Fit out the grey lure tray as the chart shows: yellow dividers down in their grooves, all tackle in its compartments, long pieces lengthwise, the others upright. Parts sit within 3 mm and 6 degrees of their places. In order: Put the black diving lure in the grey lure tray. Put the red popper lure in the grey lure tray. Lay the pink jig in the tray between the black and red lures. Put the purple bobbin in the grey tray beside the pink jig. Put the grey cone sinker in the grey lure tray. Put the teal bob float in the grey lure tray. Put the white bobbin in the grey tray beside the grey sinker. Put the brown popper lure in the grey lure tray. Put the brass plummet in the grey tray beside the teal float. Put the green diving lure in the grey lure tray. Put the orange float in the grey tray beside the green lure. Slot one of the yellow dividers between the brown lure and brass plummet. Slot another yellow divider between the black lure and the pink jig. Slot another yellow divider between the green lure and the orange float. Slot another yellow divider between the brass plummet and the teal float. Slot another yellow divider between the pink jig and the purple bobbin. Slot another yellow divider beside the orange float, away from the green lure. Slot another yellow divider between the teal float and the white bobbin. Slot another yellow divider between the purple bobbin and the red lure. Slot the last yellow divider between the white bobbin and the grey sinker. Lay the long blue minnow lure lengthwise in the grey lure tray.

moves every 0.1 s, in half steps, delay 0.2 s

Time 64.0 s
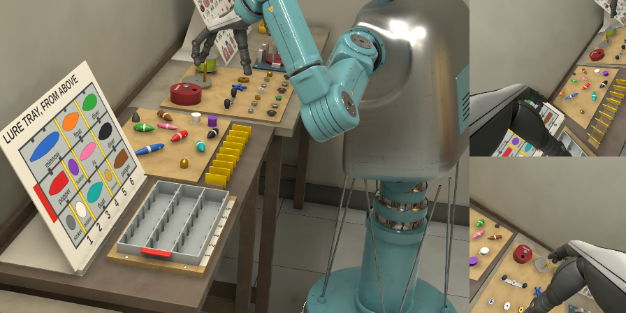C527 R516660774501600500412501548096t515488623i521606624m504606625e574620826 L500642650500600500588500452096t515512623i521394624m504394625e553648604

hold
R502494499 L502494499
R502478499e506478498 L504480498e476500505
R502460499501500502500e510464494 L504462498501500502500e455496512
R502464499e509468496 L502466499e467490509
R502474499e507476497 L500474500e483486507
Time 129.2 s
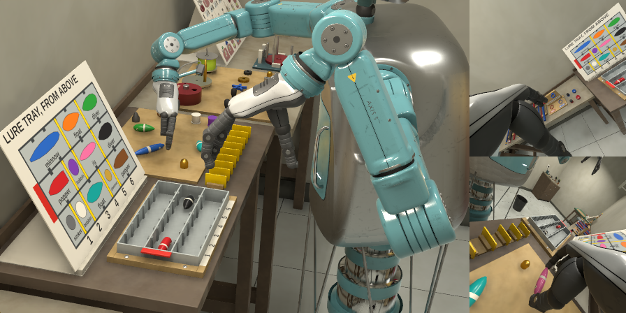C527 R469704678500600498501498400039t515508624i516578625m506545564e524643742 L513624504500600500600500500096t515512623i521394624m504394625e571637488

R518500391498512501500
R518498391498510501500
R518498391500510500500t502509500e455502449
R518498391499512498500e452498442
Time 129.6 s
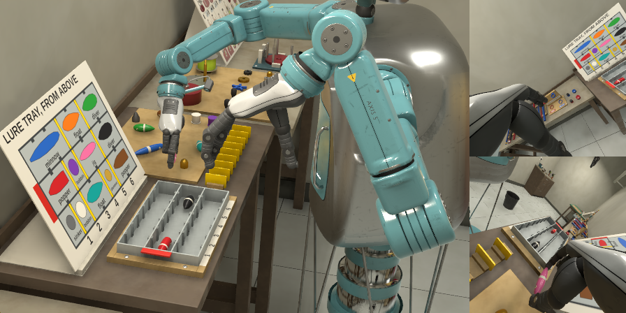C527 R473704658500600498494498400039t515508624i516578625m506545564e517643736 L513624504500600500600500500096t515512623i521394624m504394625e571637488

R518500391497512499500
R521500392498512501500
R521500392498512501500
R517504404500508500500
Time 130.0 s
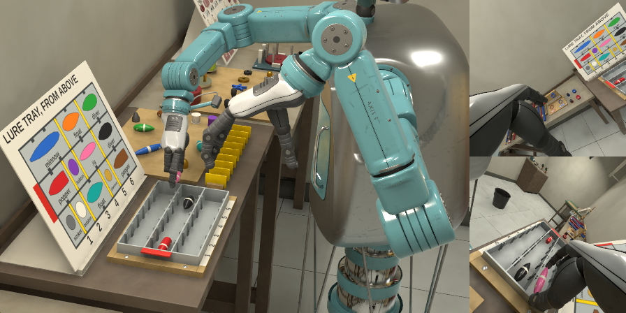C527 R477704632500600498485498401038t516508624i516578625m506545564e507644724 L513624504500600500600500500096t515512623i521394624m504394625e571637488

R514508423500506500500
R509510449
R503512471t499508500
R502510488
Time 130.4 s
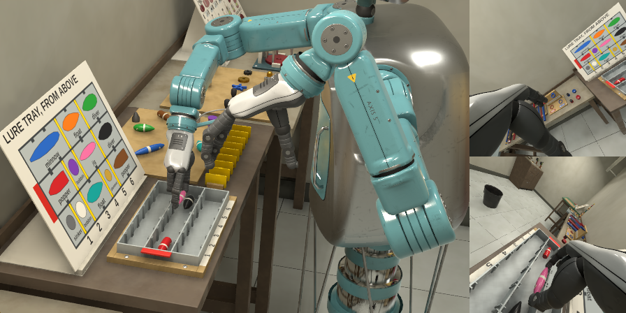C527 R480705613500600498480499402038t516508624i516578625m506545564e500647708 L513624503500600500600500500096t515512623i521394624m504394625e571637488

R500506496
R500502500
hold
hold
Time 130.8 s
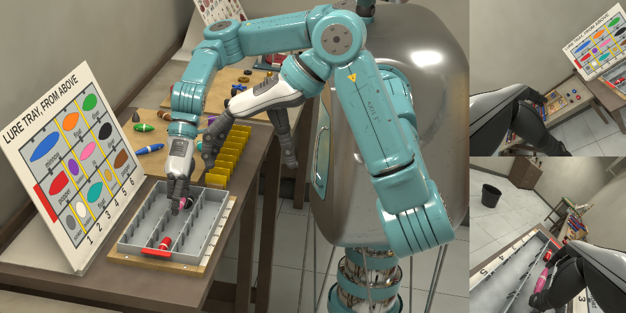C527 R480707611500600498479498402038t515508624i516578625m506545564e500649705 L513624504500600500600500500096t515512623i521394624m504394625e571637488

R499512498
R497526499e500506494
R497536497
R497540497
R499534498500498500500
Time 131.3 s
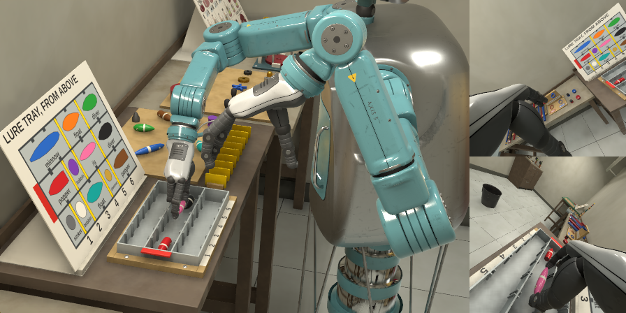C527 R480710611500600498479498402038t515508624i516578625m506545564e500649704 L513624504500600500600500500096t515512623i521394624m504394625e571637488

R500522500
R500510500
hold
hold
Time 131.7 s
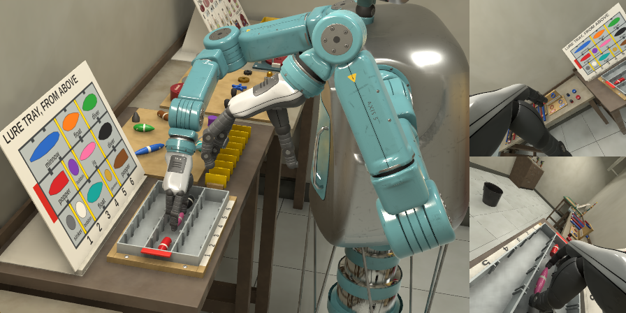C527 R480716610500600498480498402038t515508624i516578625m506545564e501653703 L513624504500600500600500500096t515512623i521394624m504394625e571637488

hold
Rt501504500i500496500
Rt501500500i500499500
Rt500499500i500501500
Rt499498500i500502500
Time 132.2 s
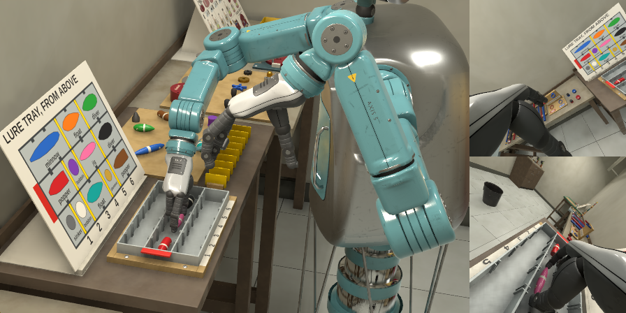C527 R480717610500600498480498402039t516508624i515579625m506545564e501653703 L513624504500600500600500500096t515512623i521394624m504394625e571637488

Rt499498500i500502500
Rt500498500
R499498498508500499500t500499500i500503500m500500502
R498494496520502496500t500502500i500504500m500499505
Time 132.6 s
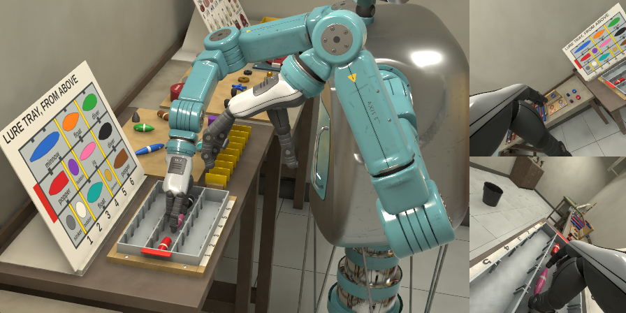C527 R480717610500600498480498402042t515505624i515581625m506545564e501653703 L513624504500600500600500500096t515512623i521394624m504394625e571637488

R500490494530502494500t500503500m500499507
R499488492536502494500t500503500i500502500m500499507
R500490496528500495500m500500505
R503494501514500497500m500500503
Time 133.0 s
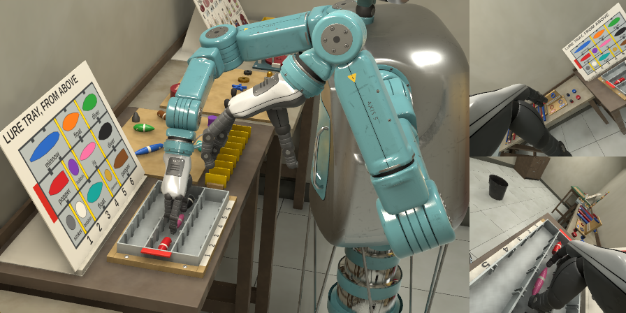C527 R480716610503599511480511403043t515506624i515584625m506544569e498650697 L513624504500600500600500500096t515512623i521394624m504394625e571637488

R502500506
R500500504m500500501
hold
hold
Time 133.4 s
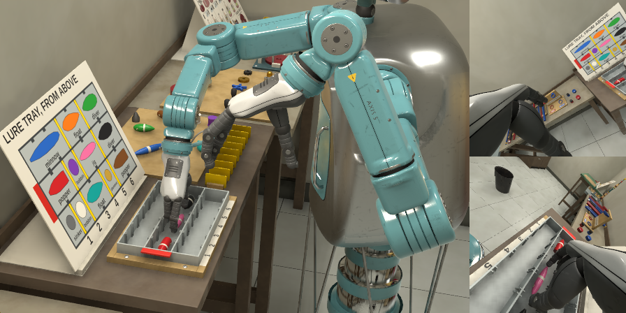C527 R480715611505597523480524405041t515508624i515585625m506543574e496647691 L513624504500600500600500500096t515512623i521394624m504394625e571637488

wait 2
R501500502
R502500504
R500500504
hold
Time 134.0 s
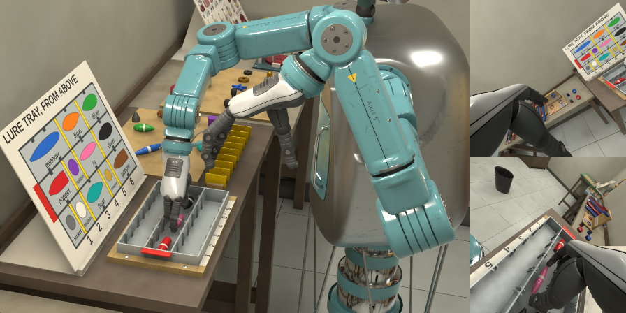C527 R480714611505597523480524405041t515508624i515585625m506544574e496647691 L513624504500600500600500500096t515512623i521394624m504394625e571637488

R500500500
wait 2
R501500497
R500496496
R498484496
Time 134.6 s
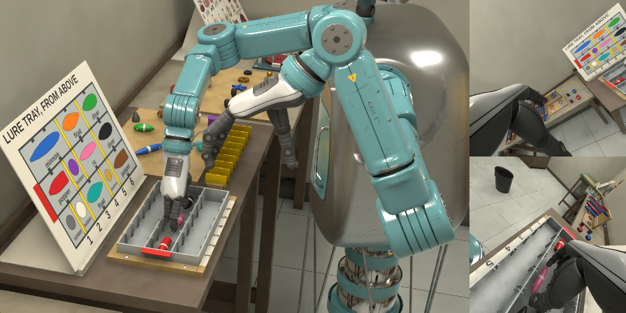C527 R480714611505597523480524405041t515508624i515585625m506544574e496647692 L513624504500600500600500500096t515512623i521394624m504394625e571637488

R498470501t500502500i500497500
R501456517t500508500i500491500
R504448537t500511500i500488500e500464541
R507462569498498501500t500511500i500495500e508470572
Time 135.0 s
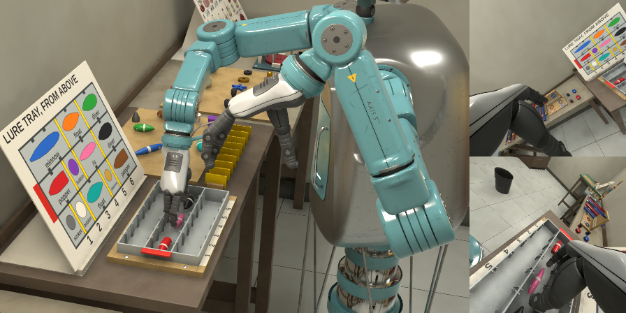C527 R480710611505597523480524405040t515509624i515584625m506544574e496645692 L513624504500600500600500500096t515512623i521394624m504394625e571637488

R511484595496496502500t500503500i500495500e523486599
R512498608494496500500t500502500e536496609
R512500609494494500500t500499500i500499500
R512502609494494500500t500505499i500495499m500500499
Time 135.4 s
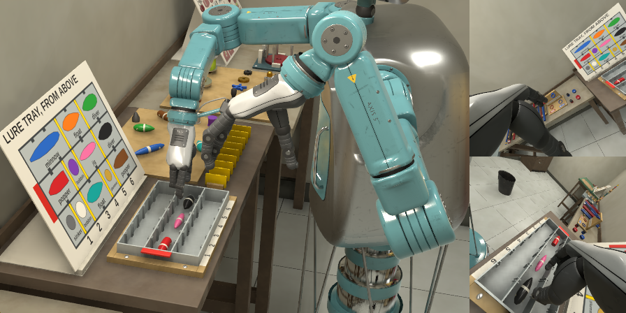C527 R482704627504598521481521404025t515519625i515574625m506544574e498640706 L513624504500600500600500500096t515512623i521394624m504394625e571637488

R512502608494494500500t500502500i500499500m500500501
R512502608494494500500t500503500i500498500m500500499
R512502608494494500500t500506499i500494499m500500497
R512502608496494500500t499500500i500501500m500500501
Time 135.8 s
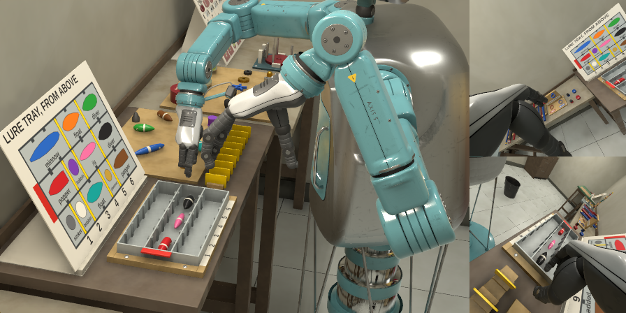C527 R484704650502599516485516402021t515521624i515571625m506543574e510639729 L513624504500600500600500500096t515512623i521394624m504394625e571637488

R510502608496494500500t500498500m500500502e578484563
R510502608493494499500m500500502e579482556
R510502608493494499500
R512504608494494500500
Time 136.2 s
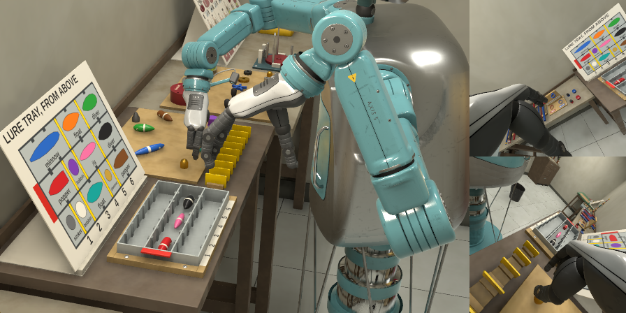C527 R487704673501599511489511401020t515522624i516572625m506543574e527637745 L513624504500600500600500500096t515512623i521394624m504394625e571637488

R512502608494494500500
R512502608496494500500
R510502608496494500500
R510502608494494500500
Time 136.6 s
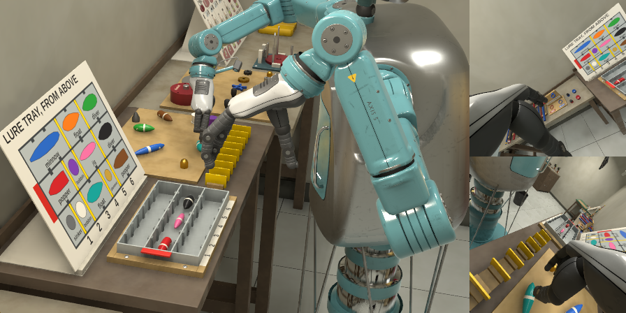C527 R489704693500600506493506400021t515521624i515572625m506543574e543635754 L513624504500600500600500500096t515512623i521394624m504394625e571637488

R512502609494494500500
R512502608494494500500
R510504604496494500500
R508502588497496499500
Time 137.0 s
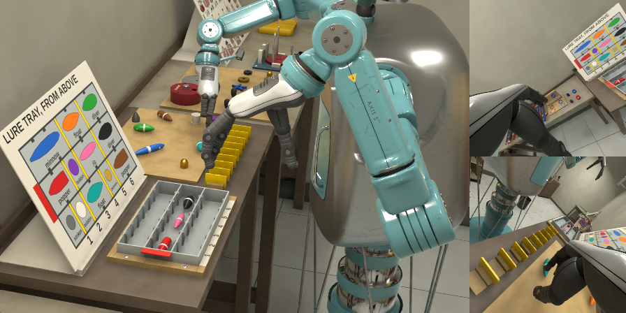C527 R492705718499600500497500400021t515521624i515572625m506543574e553633757 L513624504500600500600500500096t515512623i521394624m504394625e571637488

R507502569499496498500
R504502546500498500500
R502502527
R503500512
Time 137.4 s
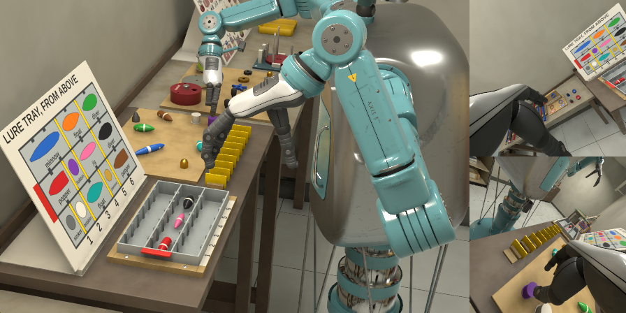C527 R494705735500600497500497400021t515521624i515572625m506543574e555632757 L513624504500600500600500500096t515512623i521394624m504394625e571637488

hold
hold
R498500501
hold
hold
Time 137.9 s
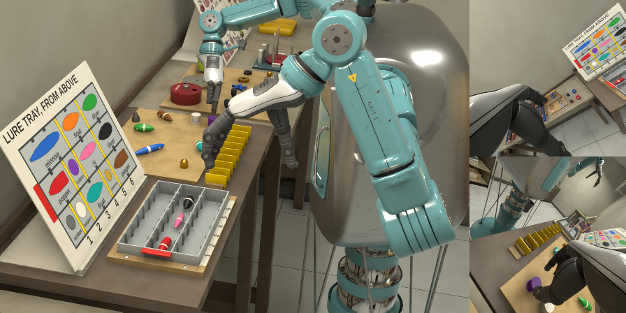C527 R494705738499600497500497400021t515521624i515572625m506543574e555632757 L513624504500600500600500500096t515512623i521394624m504394625e571637488

hold
R500510500
R498522501
R498532501499500498500
R498534501t500502500i500498500
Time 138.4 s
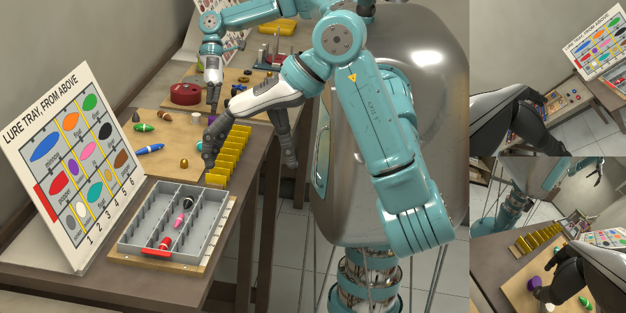C527 R494706738499600497500497400021t515521624i515572625m506543574e555633757 L513624504500600500600500500096t515512623i521394624m504394625e571637488

R498530501t500503500
R500522500t500507499i500494499m500500497
R500512500t499500500i499500500m500501500
Rt500503500i500497500m500500499
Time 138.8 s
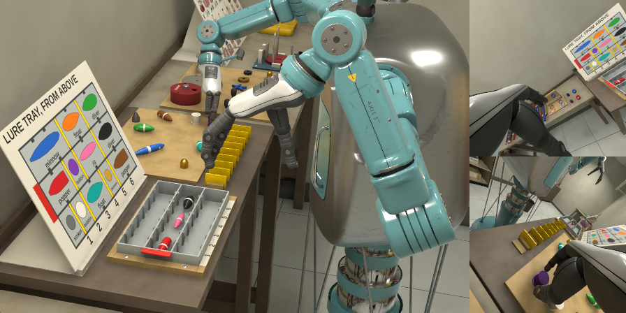C527 R493713738500600497500497400019t515523624i516571625m506543574e552635756 L513624504500600500600500500096t515512623i521394624m504394625e571637488

R500500500t500498501i500501501m500500502
Rt500501500i500499500
Rt500504500i500496500m500500501
Ri500495500
Rt500504500
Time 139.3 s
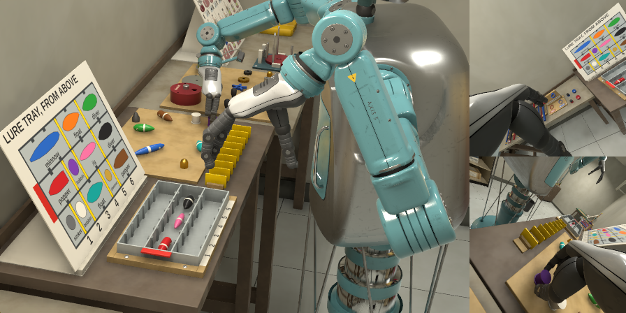C527 R493714738500600497500497400016t515525624i515569625m506543574e552636756 L513624504500600500600500500096t515512623i521394624m504394625e571637488

Rt500504500i500495500
Ri500495500
Rt500501500i500498500
Rt500504499i500495498m500500499
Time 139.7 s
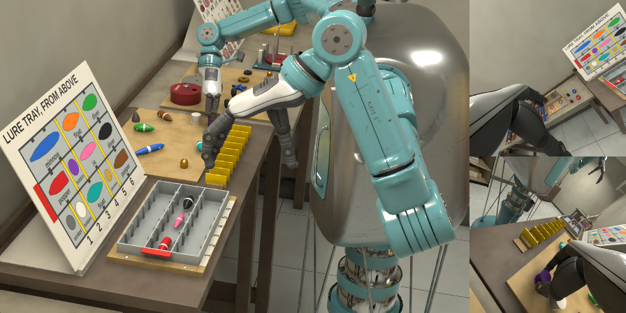C527 R493714738500600497500497400009t515530624i515564626m506543574e552636756 L513624504500600500600500500096t515512623i521394624m504394625e571637488

Rt500509498i501491497m500500497
Rt501510497i502491497
Rt501512497i502490497m500500497
Rt501511497m500500497
Rm500500497
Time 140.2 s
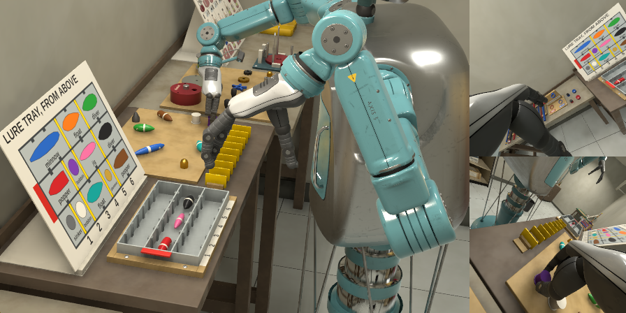C527 R493714738500600497500497400008t515530624i515563625m506543572e552636756 L513624504500600500600500500096t515512623i521394624m504394625e571637488

Rm500500497
hold
R500498500m500500497
R500488500
R499472498m500500497
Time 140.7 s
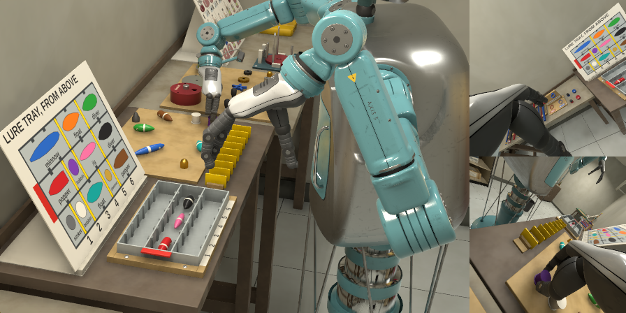C527 R493714738500600497500497400007t515531624i516563625m507544568e552636756 L513624504500600500600500500096t515512623i521394624m504394625e571637488

R498456486
R496448469
R493460436500498500500m500501498
R490476407500496500500
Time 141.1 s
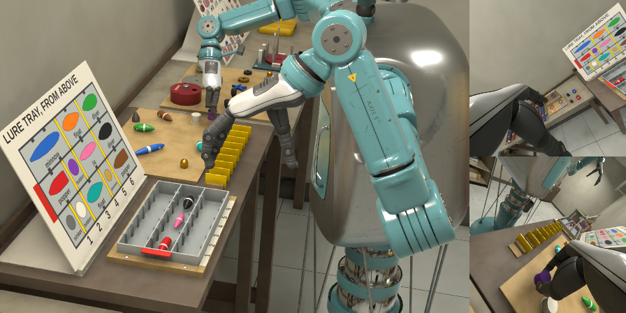C527 R493707736500600497500497400007t515531624i516563625m507544564e554634757 L513624504500600500600500500096t515512623i521394624m504394625e571637488

R488490392500494500500e474498495
R488496391498494501500
R488498391498494501500
R489502390500494500500
